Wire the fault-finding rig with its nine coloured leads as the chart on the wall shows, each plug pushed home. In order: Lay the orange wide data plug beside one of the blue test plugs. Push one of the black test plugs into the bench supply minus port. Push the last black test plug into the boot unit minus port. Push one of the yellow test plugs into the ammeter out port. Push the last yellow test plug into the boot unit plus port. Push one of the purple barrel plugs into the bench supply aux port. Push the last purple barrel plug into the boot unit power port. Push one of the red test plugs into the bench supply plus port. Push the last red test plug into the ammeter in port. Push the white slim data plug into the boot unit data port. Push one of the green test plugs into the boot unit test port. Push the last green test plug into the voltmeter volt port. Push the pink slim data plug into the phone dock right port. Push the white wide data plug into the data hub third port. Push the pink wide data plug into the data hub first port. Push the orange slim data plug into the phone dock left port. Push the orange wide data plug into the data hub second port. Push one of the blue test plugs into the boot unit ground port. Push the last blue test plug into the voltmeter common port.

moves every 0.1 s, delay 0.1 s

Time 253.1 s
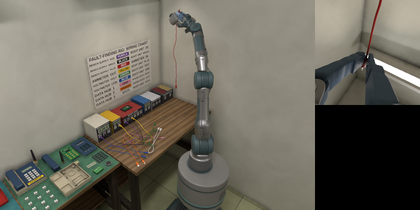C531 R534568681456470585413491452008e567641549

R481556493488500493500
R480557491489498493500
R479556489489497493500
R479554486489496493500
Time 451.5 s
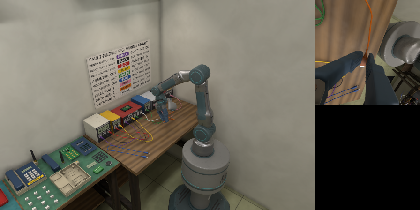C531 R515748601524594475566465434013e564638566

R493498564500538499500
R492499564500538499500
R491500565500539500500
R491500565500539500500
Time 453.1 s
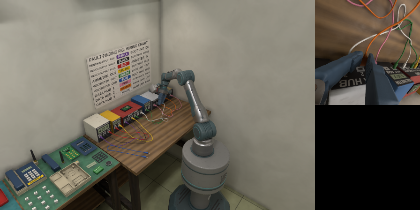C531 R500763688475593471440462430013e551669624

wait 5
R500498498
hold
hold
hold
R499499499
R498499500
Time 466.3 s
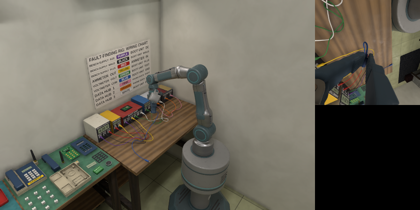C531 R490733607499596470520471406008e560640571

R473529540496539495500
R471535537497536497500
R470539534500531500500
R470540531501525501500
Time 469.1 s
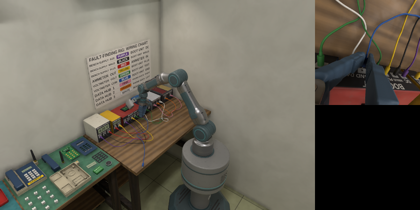C531 R461765642486599491437484424008e534656594

R498499502
R498499503
R497498504
R497498504
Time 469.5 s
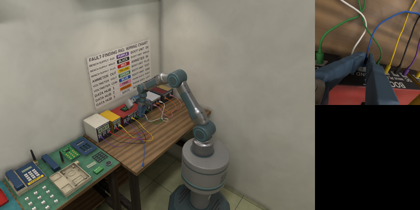C531 R460765643487599491437484424008e533657595

hold
R499499502
R501499500
R502499500500500500500
hold
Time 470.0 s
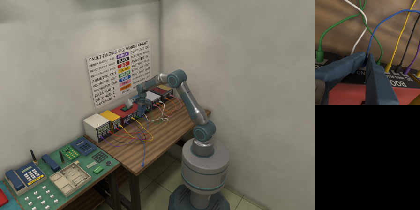C531 R459765643486599491437484424008e532658596

hold
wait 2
R501498499500500500515
R501499499500500500506
R500500499
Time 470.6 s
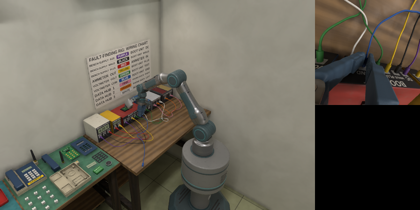C531 R459765643487599490437484424010e532658596

R500503501
R501504501
R501503499500500501486
R501501499
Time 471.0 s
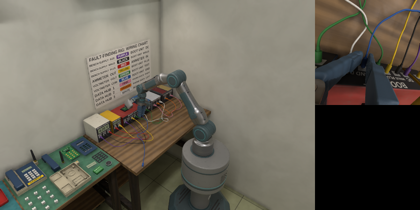C531 R459766643487599490437484424011e532658596

hold
R501500499
hold
hold
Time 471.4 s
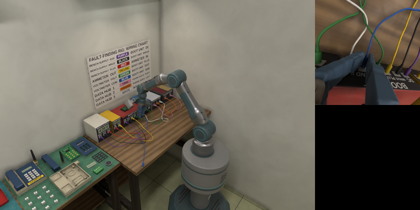C531 R459767643486599491437484424010e532658596

R501500500
R499500501
R498500502
R496500503
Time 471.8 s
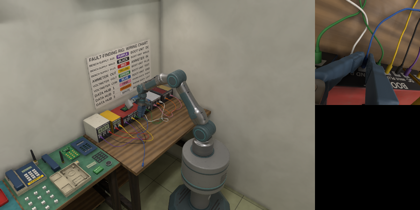C531 R459767643486599491437484424010e532658596

R495500504
R494500505
hold
hold
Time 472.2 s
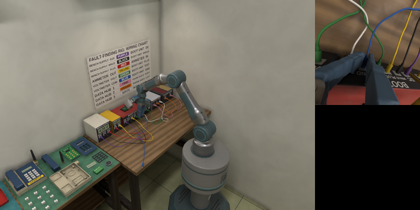C531 R458767644486599490437484424010e530659597

R497500503
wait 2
R500500500
R502500498
R503500498
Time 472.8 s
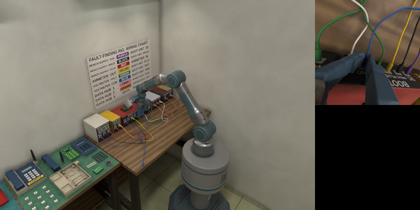C531 R458767644486599490437484424010e531659597

hold
R503500498
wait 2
R502500499
R501500499500501499514
R500500499500501499503
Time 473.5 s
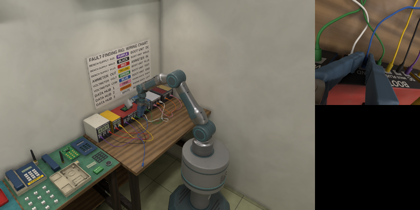C531 R458767644486599491437484424010e531658596

hold
hold
R501499499
hold
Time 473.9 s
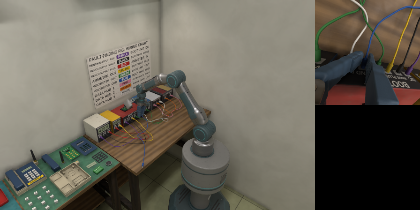C531 R457767644486599491437484424013e531659596

hold
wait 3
R501494500
R502489500
R503482500
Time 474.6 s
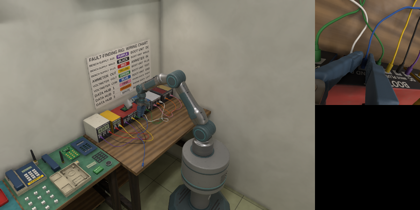C531 R458766644487599491437484424013e531659596

R504476498500499500519
R506467483499496500500
R507462465499491501500
R507468447499484501500
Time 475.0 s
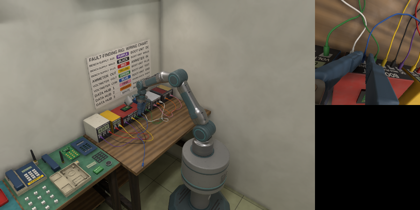C531 R459755639486599490440484422029e537652589

R508480438498478500500
R507491434496470500500
R508496433495464500500
R508498432494461500500
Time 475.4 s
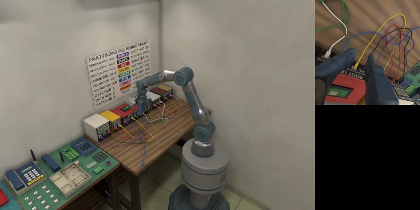C531 R462747614491598483472481406032e543646578

R509498432494460499500
R509499433495460498500
R509499433495460498500
R510499434495460497500
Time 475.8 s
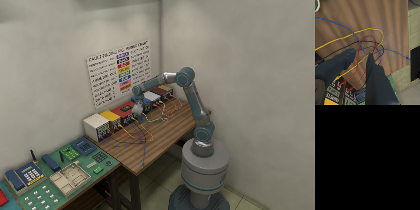C531 R466747585505597475528475407032e542645569

R510499434495460496500
R510500434496460496500
R510500435497461496500
R510502436497462495500
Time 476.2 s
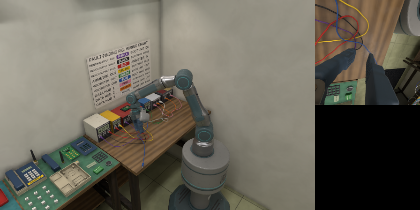C531 R470747557524595480573469440032e539645559

R509505436497463495500
R508512437498468496500
R508519440499475497500
R508529447499484498500
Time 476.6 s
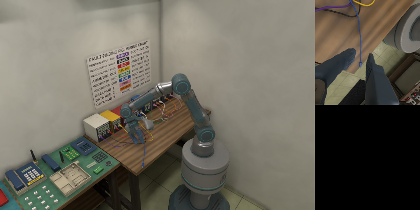C531 R473750531537593493591463482032e532649547

R506537455499491499500
R504536471499496499500
R502529486499499500500
R501516496
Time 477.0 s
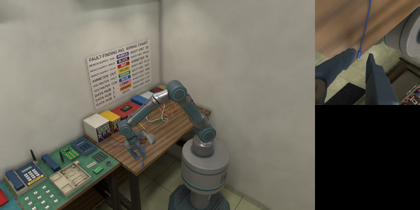C531 R475765515539592498592461494032e524654539

hold
hold
hold
hold
